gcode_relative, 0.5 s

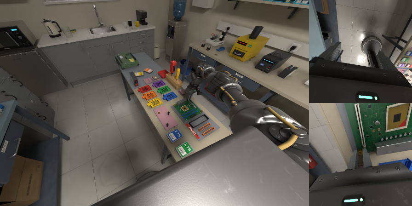R 573 -549 38, 0 0 -100, -12 99 0, 15. L 477 416 438, 0 0 -100, 0 -100 0, 110. Base. Camera 121 -30 704, 59 -25 -77, -39 -92 0

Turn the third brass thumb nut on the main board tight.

T1 G91 G1 X-0.8 Y0.3 Z-0.6 A0.0 B0.0 C-15.5 S9.2
